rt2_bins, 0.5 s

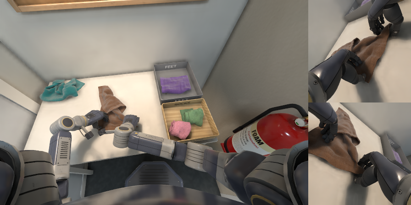R 367 139 816, 4 0 -100, 100 -2 4, 39, tips 15 21 124, 21 76 125, 4 74 125, -13 74 122, -28 77 109. L 385 301 817, 3 -2 -100, -85 52 -3, 34, tips 15 -21 124, 21 -71 125, 4 -70 126, -13 -71 121, -28 -72 109. Base. Head 0 58. Camera 100 1 1508, 53 0 -85, 0 -100 0

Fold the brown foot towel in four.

0 128 128 128 128 128 128 185 128 131 128 128 126 128 128 122 128 128 121 128 128 122 128 128 128 128 128 128 128 208 127 124 128 128 134 128 128 135 128 128 135 128 128 134 128 128 128 128 128 128
